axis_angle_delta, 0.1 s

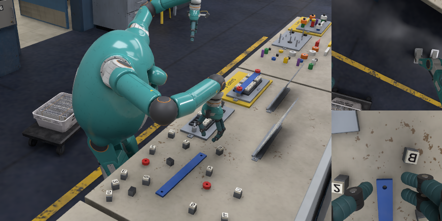R 415 -236 90, 0 -1 -100, 90 -44 1, 35, tips 0 -26 146, 12 26 147, -12 26 147. L 276 517 248, 1 0 -100, 3 -100 0, 126, tips 0 75 145, 12 -74 147, -12 -74 147. Base. Camera 375 -1540 954, -10 86 -51, 99 14 4

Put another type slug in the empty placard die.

right position: 0.2 -2.8 0.0; rotation: 0.00 0.00 -1.00 20.5; gripper: 3.5; thumb: 0.0 0.1 0.0; index: 0.0 0.0 0.0; middle: 0.0 0.0 0.0
left position: 0.0 0.0 0.0
base: 0.0 0.0 0.0
